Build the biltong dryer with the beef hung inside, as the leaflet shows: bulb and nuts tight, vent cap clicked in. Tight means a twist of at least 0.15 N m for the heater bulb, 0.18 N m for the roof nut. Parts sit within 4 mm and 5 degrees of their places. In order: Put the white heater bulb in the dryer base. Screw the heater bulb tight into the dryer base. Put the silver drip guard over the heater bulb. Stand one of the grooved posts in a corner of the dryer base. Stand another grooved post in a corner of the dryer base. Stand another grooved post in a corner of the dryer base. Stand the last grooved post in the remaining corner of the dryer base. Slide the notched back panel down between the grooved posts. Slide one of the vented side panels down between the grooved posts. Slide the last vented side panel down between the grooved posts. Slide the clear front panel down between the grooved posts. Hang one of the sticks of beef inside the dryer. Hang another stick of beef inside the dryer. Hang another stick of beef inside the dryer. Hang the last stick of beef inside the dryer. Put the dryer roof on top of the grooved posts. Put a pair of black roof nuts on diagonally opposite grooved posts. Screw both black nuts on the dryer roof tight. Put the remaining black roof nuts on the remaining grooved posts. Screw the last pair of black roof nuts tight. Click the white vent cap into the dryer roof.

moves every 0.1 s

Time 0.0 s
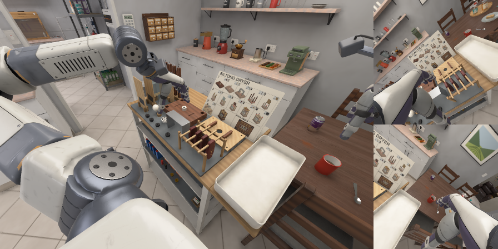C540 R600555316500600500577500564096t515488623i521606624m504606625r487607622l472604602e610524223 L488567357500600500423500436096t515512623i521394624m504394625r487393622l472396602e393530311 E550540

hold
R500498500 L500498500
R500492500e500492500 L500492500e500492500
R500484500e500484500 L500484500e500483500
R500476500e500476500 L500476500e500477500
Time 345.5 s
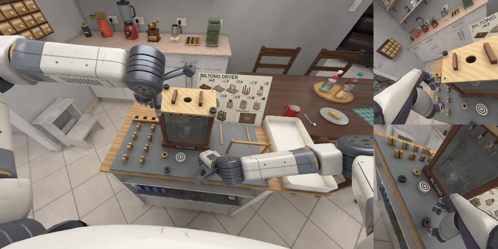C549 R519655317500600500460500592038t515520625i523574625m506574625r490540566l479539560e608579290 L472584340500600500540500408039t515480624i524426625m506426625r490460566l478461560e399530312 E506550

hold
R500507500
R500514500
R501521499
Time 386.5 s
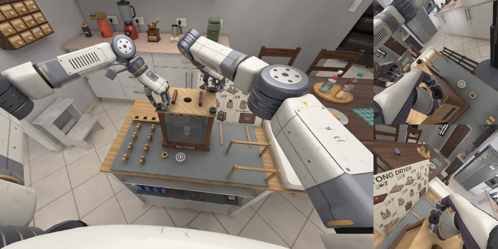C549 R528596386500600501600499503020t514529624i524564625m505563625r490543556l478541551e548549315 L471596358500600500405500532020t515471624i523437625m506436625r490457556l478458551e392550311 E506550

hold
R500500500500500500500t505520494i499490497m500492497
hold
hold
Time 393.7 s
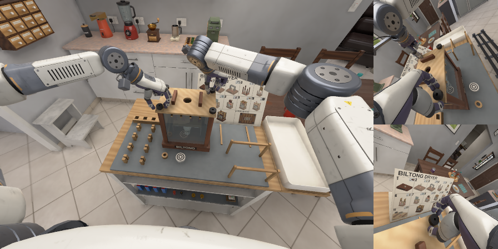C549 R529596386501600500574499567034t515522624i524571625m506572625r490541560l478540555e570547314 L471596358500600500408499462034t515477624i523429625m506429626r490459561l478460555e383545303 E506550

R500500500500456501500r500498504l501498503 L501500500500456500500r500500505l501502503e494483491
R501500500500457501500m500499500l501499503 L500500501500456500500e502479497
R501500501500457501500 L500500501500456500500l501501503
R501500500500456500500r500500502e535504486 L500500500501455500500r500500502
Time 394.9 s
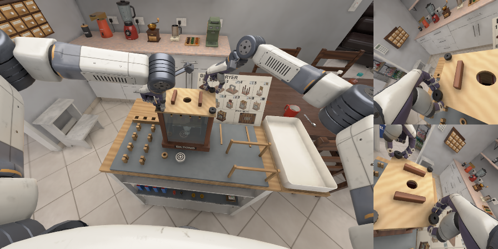C549 R529596386501600500413501550033t515523624i524571625m506571625r490540566l479539559e593556306 L471595358500600501565500424034t515478624i523429625m506429626r490460566l479461559e406531317 E506550

R499500500500454501500 L500501499499454501500e541489514
R499501501500457500500 L500501500499457501500e541479508
R500500501500460500500 L501499500499460500500e537474503
R499499499500472500500 L501499500499472500500
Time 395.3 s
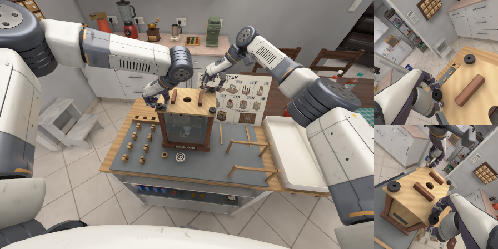C550 R528596386499600500400499496033t515523624i524571625m506571625r490540566l479539559e576556312 L471596358500600500595500470033t515478624i523429625m506429626r490460566l479461559e421524320 E506550

hold
hold
R501499500501500499500
hold
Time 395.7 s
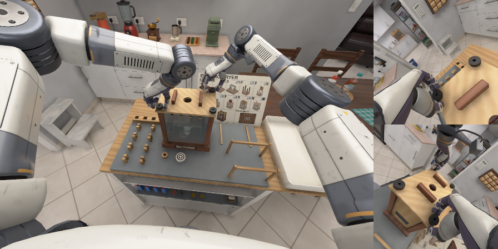C549 R528596385500600500400500491033t515523624i524571625m506571625r490540566l479539559e572555314 L471596358500600500597500475033t515478624i523429625m506429626r490460566l479461559e424523321 E506550

hold
L500500500
hold
hold
L499500500
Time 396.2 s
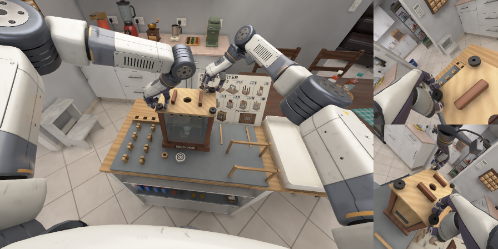C549 R529596385500600501400500491033t515523624i524571625m506571625r490540566l479539559e572554313 L471596358500600499597500475033t515478624i523429625m506429626r490460566l479461559e424523321 E506550

L499501500
L499501500
hold
hold
Rt500505500i500495500m500495500 Lt500495500i500505500m500506500
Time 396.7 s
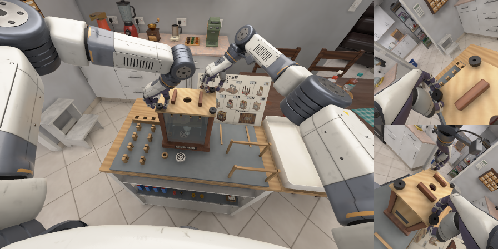C549 R529596385500600501400500491033t515523624i524571625m506571625r490540566l479539559e572554313 L471596358500600499597500475033t515477624i523429625m506429626r490460566l479461559e424523321 E506550

R500500500500502500500 L500500500500502500500e500495498
R500500500500504500500t500505500i500495500m500495500 L500500500500504500500t500495500i500505500m500506500e499495498
R500501500500506500500t500504500i500495500m500495500 L500499499501506500500t500495500i500505500m500505499
R500501500500513500500t500501500i500495500 L500500499500512500500t500500499i500502500m500502499
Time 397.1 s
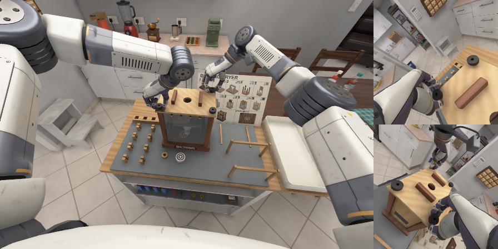C549 R528596385500600501400500497023t515527625i524565626m506565626r490540566l479539559e574555313 L471596358500600500595500469023t515473625i524435626m506435626r490460566l479461559e423522320 E506550

R500501500500524500500t501509498i499496499m500496499r500500499l500500499 L500500500500524500500t501490498i500504499m500505498r500500499l500500499
R500501500500536500500t502521493i498493497m499492496r500500497l500500497e545504485 L500500500500536500500t502479493i499508497m500509496r500500497l500500497
R501500500500544501500t504527490i498490496m499490495l501500497 L500499500500544500500t502472490i498512496m500513495
R500500500500549501500t503524492r500500497 L500499500500549500500r500500497l501499497e462496483
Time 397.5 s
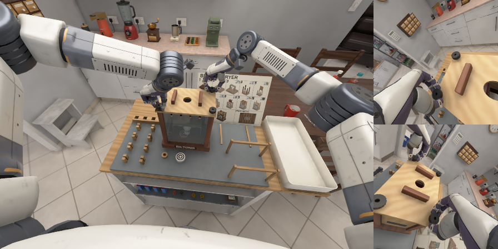C549 R528596386501600500410501544019t515530624i524565625m506564625r490540563l479539557e588556308 L470596358499600499570500428019t516470624i524436625m506436625r490460563l479461557e415521317 E506550

R499500500500550501500t503525491i498487496m500488495r500500497l501501498 L499499500500550500500t501475491i498513496r500500497l501499498
R499500500500548501500i498486496m500487495l501500498 L499499500500548499500t501476492l501499498
R499500500500549501500i498487496m500488495r500500497l500500498 L499500500500548499500t500478493i498512496r500500497l500500498e457508478
R500500500500550500500t503524492l500500498 L500499500500549499500t500479493i498511496m500511495l500500498
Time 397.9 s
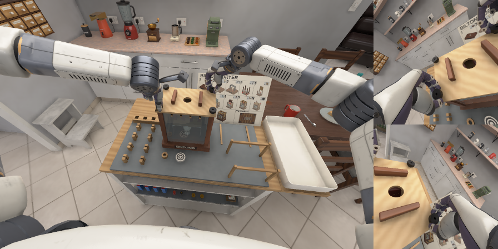C549 R529596385500600500455500589019t515530624i525564625m506564625r490540560l479540554e597551304 L471596358499600500512500401019t516471624i524436625m506436625r491460560l479460554e399523310 E506550

R499500500500550500500t503522493i497489497m500489496r500501497l500500498 L500499500500550499500t500481494i499510497m500510496r500500497l500500498
R499500500500549500500m499490496l500501498 L499499500500548499500t500481494i499509497l500499498e468513478
R499500501500546500500t503521493i498490497r500501498 L499499500500545499500t500482494m499509496r499499498
R500500501500545500500t502519494m499491496l500501499 L500499500500544499500t500483495i498508498l500499499
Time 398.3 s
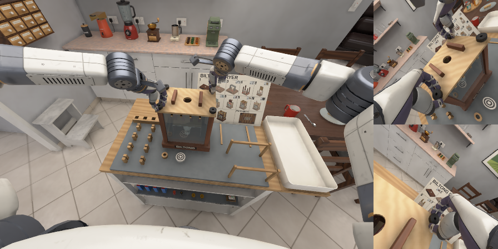C549 R528596385500600500516500599019t515529624i524564625m505563625r490541557l479541552e591546307 L471596357499600500450499413020t515471624i524436625m506436625r490459558l479459552e387527302 E506550

R501500501500543500500i499490497r499501499l500501499 L500499501500542499500l500499499
R500500500500541499500i498491497 L500499502500540499500t501482494r500499499
R500500500499542499500t502519494r500501499 L500499502500540499500e493531503
R500500501499544500500m501492497r500501499 L500499501499543499500e497544509
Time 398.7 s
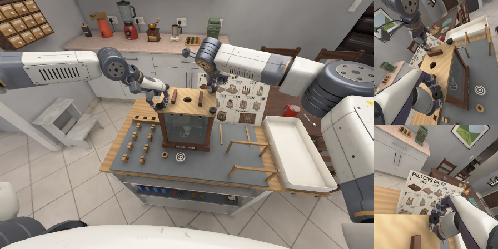C549 R528596386500600501566500575020t515529624i523564625m505563625r490542556l478542551e578545312 L471596358499600501413499451020t516471624i524436625m506436625r490458557l478458551e383533301 E506550

R501500501499546500500 L500499501499546499500t500482494i499509497r500499499e504547514
R501500500500547500500e450504508 L500499501499547499500
R501500500500547500500 L500499500499547500500
R501500500499546500500 L501499500499546500500
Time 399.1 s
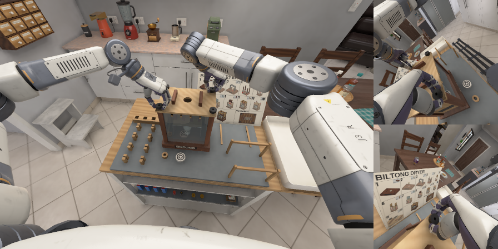C549 R528596386500600501597500524020t514529624i523564625m507564625r490542556l478542551e560547315 L470596358499600500401499511019t516471624i524436625m506436625r490458556l478458551e387547307 E506550

R501500500499532500500 L501499500500532499500
Rt504520493m499491496 L501499500500515499500
Lt499484495m500509497r500499500
R501500499500500500500 Lt499486496i498508498m501508497
